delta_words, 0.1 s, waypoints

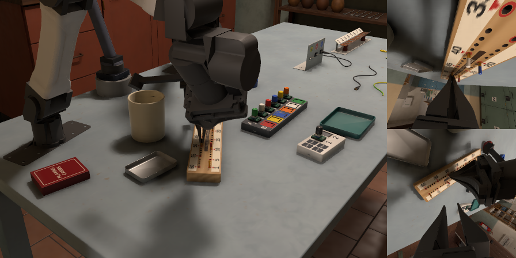R 24 324 660, 38 78 50, 12 -57 81, 26. L 17 403 736, -2 72 -70, 100 0 -2, 3. Camera 441, 0 46 89, 100 0 0

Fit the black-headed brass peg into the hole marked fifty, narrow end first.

R right 0 tipaway 0 L down 2 cw 1 tipright 1 close 3
